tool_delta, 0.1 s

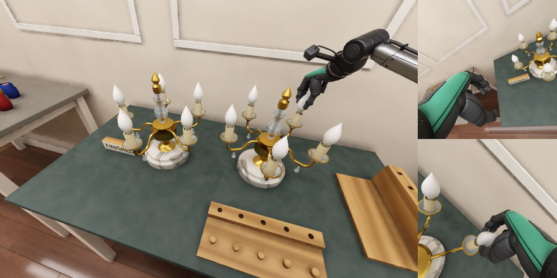R 339 267 521, -3 100 -2, 7 2 100, 27, tips 15 26 124, 24 68 125, 6 68 125, -10 40 62, -21 40 55. L -431 54 284, 0 100 0, 4 0 -100, 43, tips 15 -18 124, 24 -76 125, 6 -76 125, -10 -40 66, -21 -39 59. Base. Head -14 32. Camera 517, 2 65 76, 100 -4 0

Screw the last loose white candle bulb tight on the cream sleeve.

R500501501500499558485t502513497i499493498m500492497r500500497l500500499 L500500500500500500499t500500500i500500500m500500500r500500500l499500500 B500500500
